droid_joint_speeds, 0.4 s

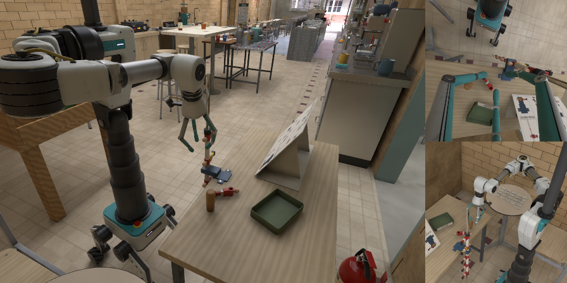R joints 93 33 -95 128 91 -73 16, 421 39 214, -6 22 -97, 21 96 20, 48, tips 0 -30 199, 27 15 199, -26 15 199. Torso joints 374. Base. Camera 871 -548 661, -48 72 -50, 83 56 2

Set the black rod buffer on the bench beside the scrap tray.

[-0.02, -0.22, 0.10, 0.05, -0.02, 0.15, 0.27, 0.73, 0.000, 0.000, 0.000, 0.000, 0.000, 0.000, 0.000, 0.000, 0.000, 0.003, 0.000, 0.000, 0.000]
